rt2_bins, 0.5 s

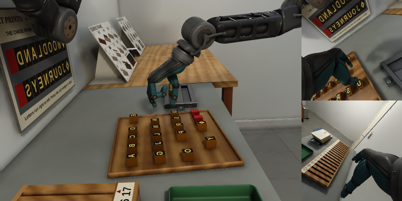R 531 -331 1217, 0 0 -100, 100 0 0, 96, tips 15 -12 123, 21 106 124, 4 106 125, -13 107 122. L 189 -66 940, -1 1 -100, -5 100 1, 23, tips 15 -20 124, 15 -73 125, 6 -43 74, -10 -40 66. Camera 894 -45 1213, -93 -8 -35, -5 100 -8

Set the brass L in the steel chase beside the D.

0 128 128 128 128 128 128 0 128 128 128 128 128 128 128 128 128 128 128 128 209 117 125 128 129 138 194 128 128 128 128 128 128 128 128 128 128 128 128
